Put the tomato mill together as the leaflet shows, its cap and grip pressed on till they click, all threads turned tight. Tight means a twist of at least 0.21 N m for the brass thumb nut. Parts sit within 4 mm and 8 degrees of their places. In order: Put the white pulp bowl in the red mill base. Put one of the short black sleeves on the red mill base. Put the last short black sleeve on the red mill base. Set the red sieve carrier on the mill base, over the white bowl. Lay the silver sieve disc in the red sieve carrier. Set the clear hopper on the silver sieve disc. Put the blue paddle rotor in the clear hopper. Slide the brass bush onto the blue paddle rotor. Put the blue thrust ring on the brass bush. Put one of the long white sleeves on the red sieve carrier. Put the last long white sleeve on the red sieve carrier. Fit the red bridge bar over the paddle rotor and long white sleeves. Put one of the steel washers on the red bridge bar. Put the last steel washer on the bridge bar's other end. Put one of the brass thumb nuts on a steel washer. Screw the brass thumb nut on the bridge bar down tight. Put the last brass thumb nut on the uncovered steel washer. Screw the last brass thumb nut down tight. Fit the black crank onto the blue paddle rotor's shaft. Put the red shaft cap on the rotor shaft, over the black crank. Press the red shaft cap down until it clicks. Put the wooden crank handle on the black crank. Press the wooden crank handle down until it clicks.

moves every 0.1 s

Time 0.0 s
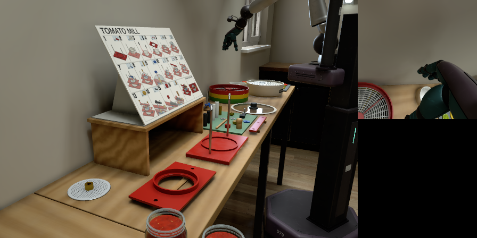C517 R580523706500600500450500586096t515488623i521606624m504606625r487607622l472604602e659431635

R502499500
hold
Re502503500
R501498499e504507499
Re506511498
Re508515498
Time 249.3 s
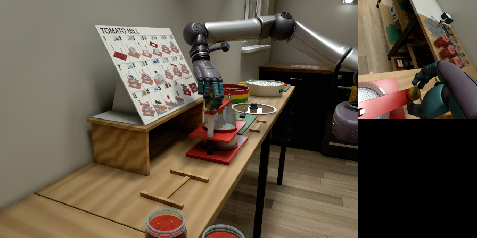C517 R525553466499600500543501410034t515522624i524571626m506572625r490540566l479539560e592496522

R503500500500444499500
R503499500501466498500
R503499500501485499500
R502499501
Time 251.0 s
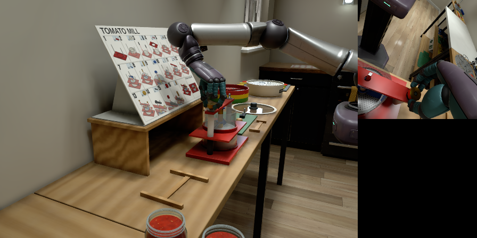C517 R525553466500600500581500442020t515528624i524563626m506563625r490540565l479539559e583502511

Rt501514497i498491497m500493497r500500497l501500497
R501499501500512500500t501511497m500494497r500500497l501500497e505501511
R501499501500534500500m500494498r500500497
R501499500500553501500t501512497r500500497l500500498
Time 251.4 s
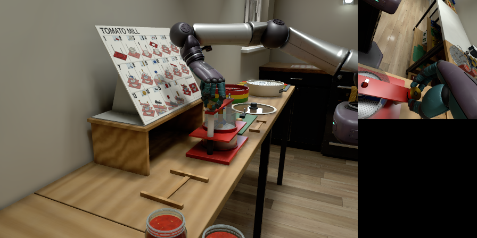C517 R525553466500600501567500426019t515529624i524563626m506563625r490540561l479539555e585501514

R501499500500565501500t502513497i498490497r500500497l500500498
R501499500499568500500t502515496i498489497m500492497l500500498
R501499500499569500500t502516496r500501497l500501498e554459530
R501499501499569501500t502516495l500501498
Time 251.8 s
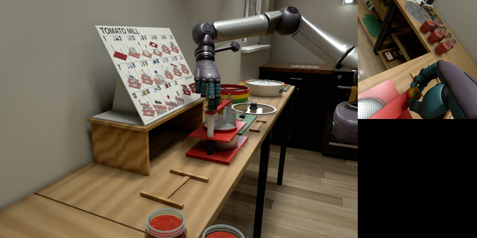C517 R525553466501600501495501400019t514528624i524562626m506562625r491540558l479540553e600490527

R501499501499570501500
R501500501499570501500r499501499l500501499
R501501500500570501500
R501500501500564501500
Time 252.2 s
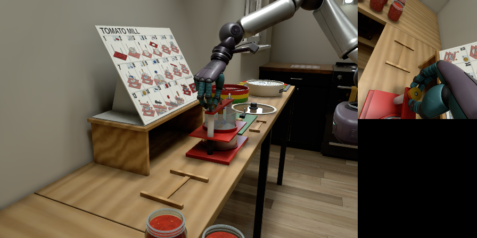C517 R525554466501600501424502435019t514528624i524562626m506562625r490541557l478541551e617468520

R501499501500554501500t503517495r500502499l500501499
R501499502500545501500
R501499502500540501500
R502499501500539501500
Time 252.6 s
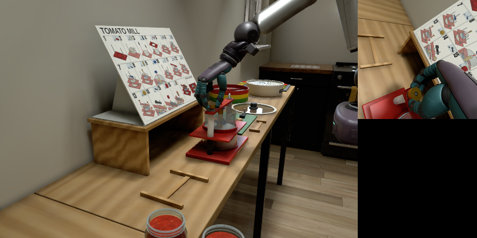C517 R525554466501600500401501484019t514528624i524562626m506562625r490543556l478542551e624455493

R502499501501538501500e507492442
R502499501501538501500
R501499501501541500500
R501499502501549500500
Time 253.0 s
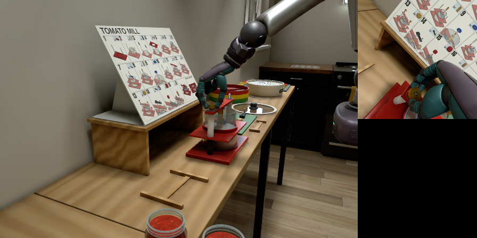C517 R525553466501600499405501530019t514528624i524562626m506562625r490543556l478542551e625453476

R501499502501557500500
R501499502501563501500
R502499501501567501500
R502499501501568501500
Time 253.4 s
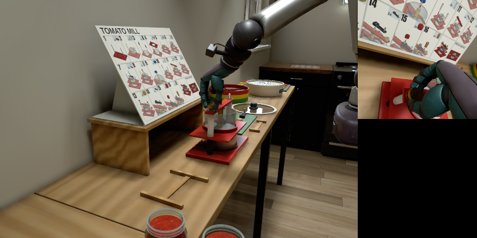C517 R525553466500600499450501586019t514528624i524562626m506562625r490543556l478542551e619457462

R502499501501569500500t504518495m500494498
R502499501501569499500
R501499501500569499500
R501499501500568499500
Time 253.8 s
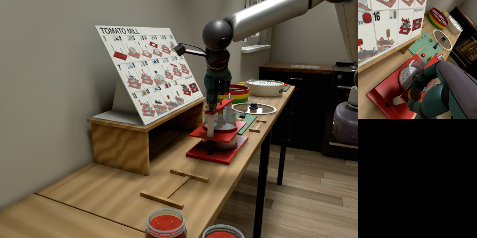C517 R525553466500600500528500596019t514528624i524562626m506562625r490543556l478542551e605469452

R501499501500563500500
R501499501500544500500
hold
hold
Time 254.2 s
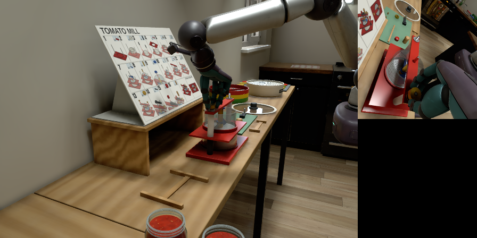C517 R525553466500600502570499572019t514528624i524562626m506562625r490543556l478542551e594479452

R501499501
hold
R501499501499500500500t504517496i498491497
Rt502508499i499496499m500497499
Rt500499500i500501500m500501500
Rt500498500i500502500m500502500
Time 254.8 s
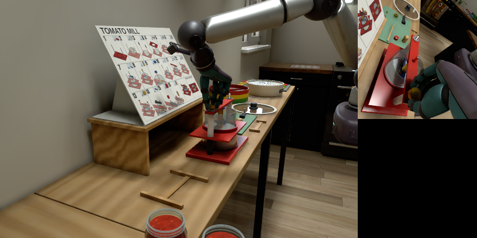C517 R525553466500600501570500572021t514527625i524563626m506563626r490543556l478542551e593480453

Rt500496500i500504500m500504500
Rt501493500i500510500m500508500r500498502l500499502
Rt501494500i500508500m500508500r500499504l500499503
Rt501499500m500504500r500497504l501498506
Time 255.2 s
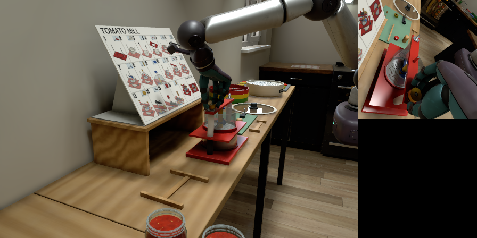C517 R525553467500600500570500571035t515521625i524571626m506571626r490542558l478541552e593480453

Ri500500499r500499506l500499504
R502499501500486500500r500500504e507491501
R501499501500464500500r500500504l500500502
R501499500500445500500
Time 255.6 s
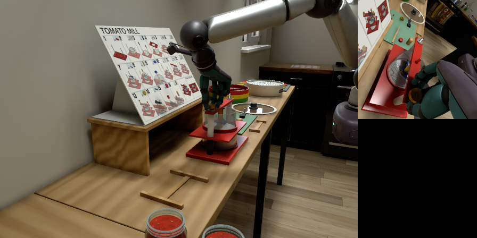C517 R525554467500600500559500581034t515522625i524571625m506572626r490541564l478540557e596477453

R502498500500435500500r500500502
R502498499500432500500l501500501
R501498500500431500500r500500501
R501499500500431500500l500500501
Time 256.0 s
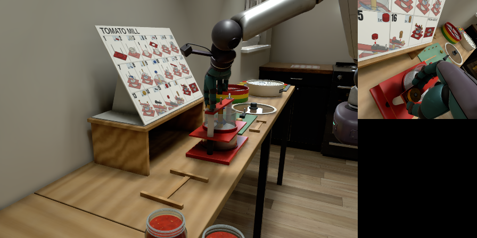C517 R525553467501600500485500599034t515522625i524571625m506572626r490541565l479540558e610463456

R501499500500431501500l500499501
R502499499500432501500
R502499499500434501500
R502499499500439501500
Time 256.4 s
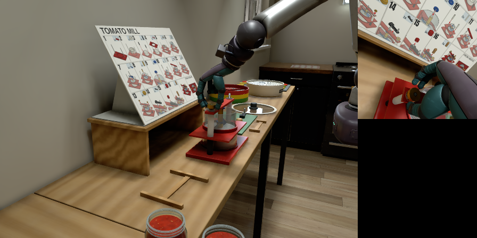C517 R525554466501600500419501558034t515522625i524571625m506572626r490540566l479539559e623454466

R502499500500448501500
R501498500499456501500
R501498501499460501500
R501498501499461501500
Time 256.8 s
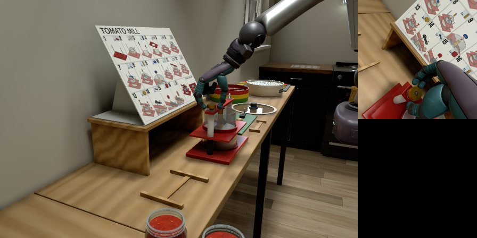C517 R525554466501600501400501505034t515522625i524571625m506572626r490540566l479539559e625453481

R501498501499461501500
R500498501499461501500e490519571
R500498500499457500500
R501497501499448500500
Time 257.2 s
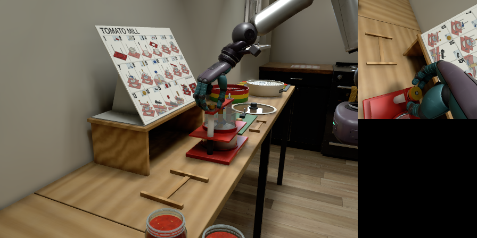C517 R525554466501600502409501459034t515522625i524571625m506572626r490540566l479539559e622458503

R501496501498440500500
R501496502498434501500
R501497502498432500500
R501498501498431500500
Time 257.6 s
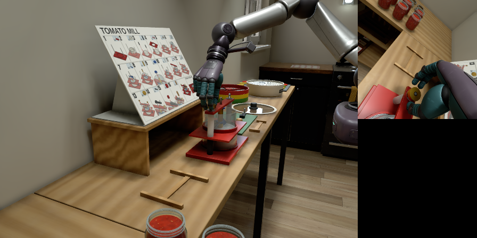C517 R525553466500600501460501408034t515522625i524571625m506572626r490540566l479539559e611478527

R501500501499431499500
R502501501499431499500
R503501501500431499500
R503500500500431499500
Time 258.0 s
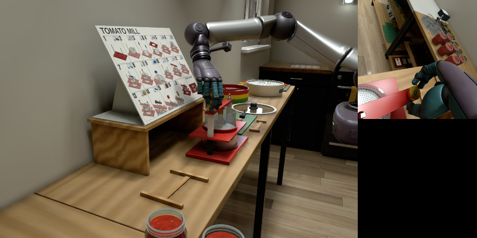C517 R525553466499600500539500408034t515522625i524571625m506572626r490540566l479539559e593496524

R502500500501440499500
R502500500501461498500
R502499500501481498500
R503499501
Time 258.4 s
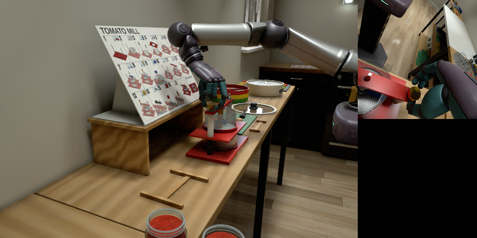C517 R525553466500600499581500441034t515522625i524571625m506572626r490540566l479539559e583502511

hold
hold
hold
hold
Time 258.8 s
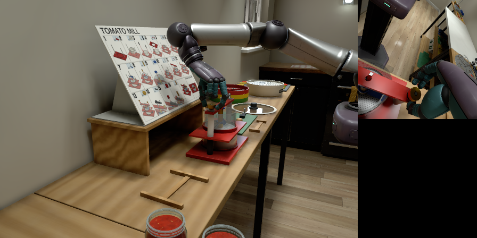C517 R525553466500600500581500442034t515522625i524571625m506572626r490540566l479539559e583502511

Rt500505500i500496500m500495500
hold
Rt500505500i500496500m500494500
Rt500505500i500496500m500494500
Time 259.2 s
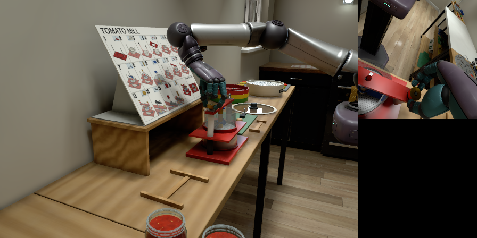C517 R525553466501600500581500442024t515527625i524567625m506566626r490540566l479539559e583502511

Rt500505500i500496500m500494500
Rt500500499i500495500m500499499
Rt500499499i500495500m500500499
Rt500502499i499500500m500498499
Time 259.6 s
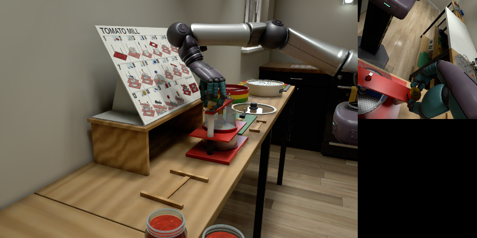C517 R526553466501600500581500442022t515527624i524563626m506565626r490540566l479539559e583502510

Rt500509498i499499499m500494498
Rt501515497i499496498m500492497r500500497l501500497
R501499500500508501500i499495498
R501499500500529501500i499495499m500492498r500500497e515494526
R501499500500550501500i499494499r500500497l501501497
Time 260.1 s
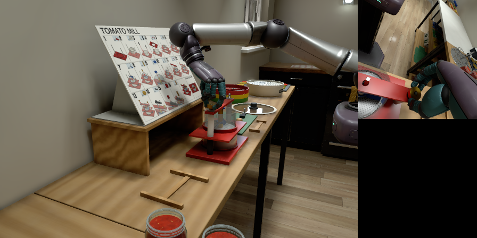C517 R525553466500600501570501428020t516529624i524563625m507565626r490540563l479539556e584501513

R501499501500563500500m499491497r500500497
R501499500499568500500t501515496i499493498m499490496r500500497
R501500500499569500500t501516495i498492497r500500497l500500498
R501500500499569501500t501517495m500490496l500500498
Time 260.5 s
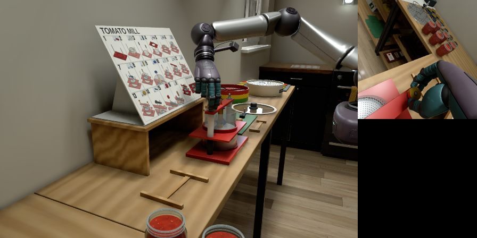C517 R525553466501600501498501400019t516529624i524563625m506564626r491540559l479540553e600490527

R501500501500569501500r500501498
R500500501500569501500i499493498r499501498l500501499
R500500500500569501500
R500501501500565501500
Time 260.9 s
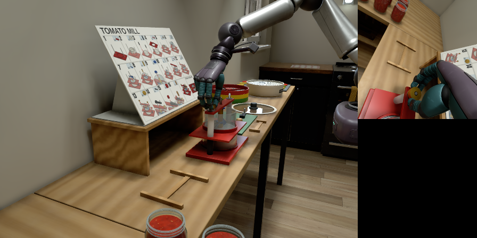C517 R525554466501600501426502433019t516529624i524562625m507564625r490541557l479541552e616469520

R501500501499555502500t500518495r500501499l500501499
R501500501500546502500
R501500502500541501500e513478433
R500500501500539501500r500502499
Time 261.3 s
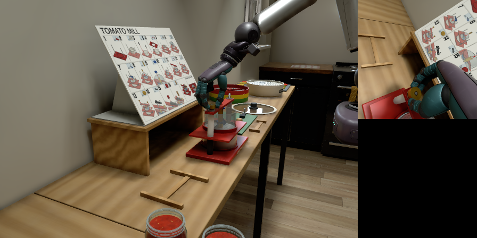C517 R525554466501600500402501482019t515529624i524562625m507564625r490542556l478542551e624455494

R500500501500538500500
R501499501501537500500
R501500502501538500500
R501500502501545500500
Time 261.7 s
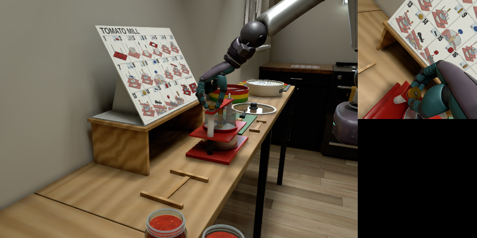C517 R525553466501600499404501526019t515529624i524563625m507564626r490543556l478542551e626452476

R500500502501553500500
R500500502501561500500
R501500502502566500500
R501500502502568500500
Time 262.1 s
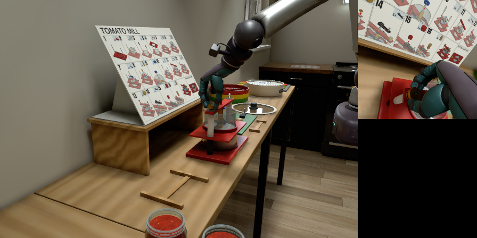C517 R525553466500600499444501583019t515528625i524562625m507563625r490543556l478542551e620456463

R501500502502569500500
R502500501501569500500e453537475
R502500501501569499500
R502500501500569499500
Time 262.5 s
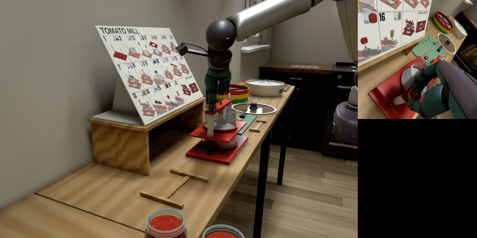C517 R525553466499600500522500598019t514528625i524561625m507563625r490543556l478542551e606467453

R502500501500567499500
R502500500500550499500t503519494i499495498
R502500500500528499500
R502500500499511499500
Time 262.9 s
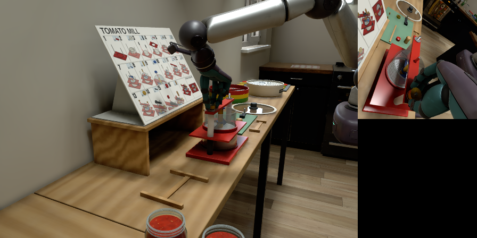C517 R525553466499600501569500572019t514529625i524561625m507564626r490543556l478542551e594479453

hold
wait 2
Rt502511497i499497499m499494498
Rt500502500i500499500m500499500
Rt500498500i500502500m500502500
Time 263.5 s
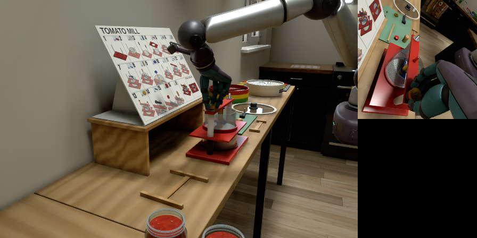C517 R525553467499600500570500571021t514527625i524562625m506564626r490543556l478542551e593479453

Rt500497500i500504500m501504500
Rt501494499i500508500m500508499r500499501l500499501
Rm500506500r500499502
Rt501497500r500498506l500498505
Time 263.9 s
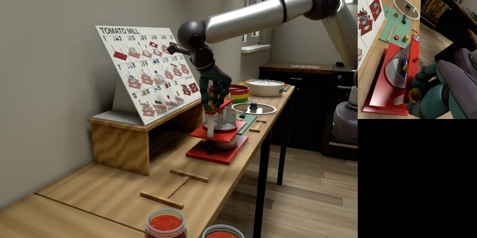C517 R525554467500600500570500571034t514521624i524569625m507571625r490542557l478541552e593479453

Rt501500500i500502500r500499504l500499504
R502499500500491500500i500501501r500497504l501498504
R501499500500471500500r500499505l501499504
R501499500500450500500l501500504
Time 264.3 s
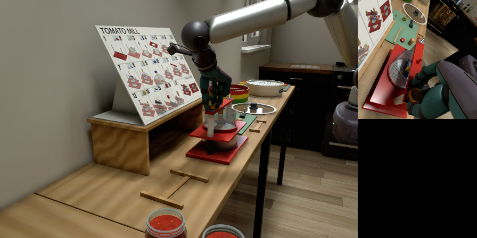C517 R525554466500600500556500583034t515522624i524571626m507572626r490540564l479539558e595478453

R502498501500437500500
R502498501501433500500
R501498500501431501500r500500501
R501499500500431501500e543464527
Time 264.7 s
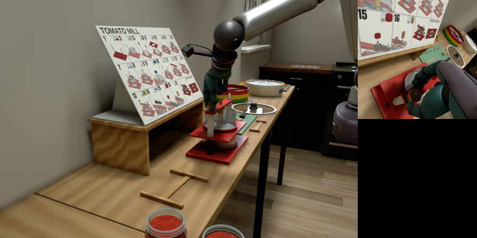C517 R525554467500600500481500598034t515522624i524571626m507572626r490540566l479539560e609464454

R501499499500431500500
R502499500500432500500
R502499499500434501500
R502499499500437501500
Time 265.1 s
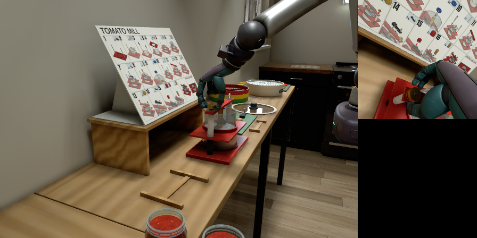C517 R525554466501600500417501555034t515522624i524571626m507572626r490540566l479539560e622455466

R502498500500445501500
R501498501500454501500
R501498501500459501500
R501498501499461501500
